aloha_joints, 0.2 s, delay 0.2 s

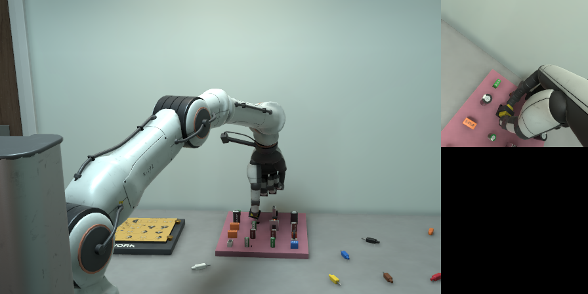R joints 22 62 42 -5 64 -45, 822 -245 64, -22 1 -98, 98 3 -22, 8, tips 31 45 178, 32 91 180, 8 57 91, -14 54 83, -30 53 77. Torso joints 487. Base. Camera -658 -344 593, 96 14 -23, 13 -99 -3
[0.377, 1.081, 0.733, -0.085, 1.109, -0.791, 0.06, 0.031, 0.045, 0.178, 0.032, 0.091, 0.180, 0.008, 0.057, 0.091, -0.014, 0.054, 0.083, -0.030, 0.053, 0.077, 0.487, 0.000, 0.000, 0.000]

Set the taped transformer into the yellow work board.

[0.364, 1.004, 0.806, -0.088, 1.093, -0.773, 0.05, 0.031, 0.046, 0.178, 0.031, 0.090, 0.180, 0.008, 0.058, 0.091, -0.014, 0.054, 0.083, -0.029, 0.053, 0.078, 0.488, 0.000, 0.000, 0.000]
